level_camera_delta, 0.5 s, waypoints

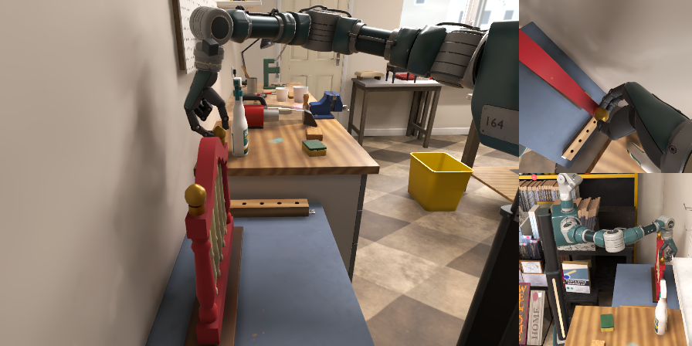R -102 202 708, 45 88 12, -88 46 -10, 23, tips 14 28 123, 24 66 125, 6 66 125, -10 43 56, -22 42 51. Base. Camera 1295, -1 41 91, 100 1 0

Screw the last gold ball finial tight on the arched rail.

R503500503500638500485t505516495i499491498m500489496r500500500l501499501 B500500500
